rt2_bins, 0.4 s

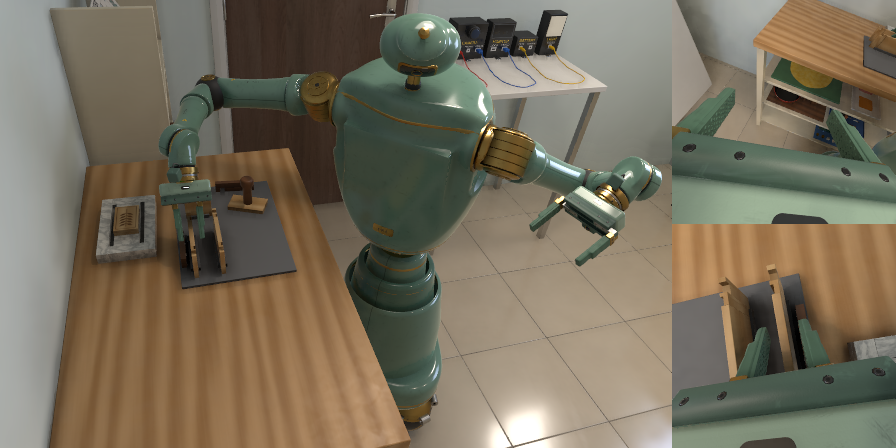R 527 -321 928, 43 44 -79, 73 -69 1, 35. L 254 410 1063, 76 -44 -48, -51 -86 -2, 110. Base. Camera 1212 402 1728, -70 -36 -62, -50 86 6

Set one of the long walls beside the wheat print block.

0 128 128 128 128 128 128 254 128 128 128 128 128 128 0 128 128 128
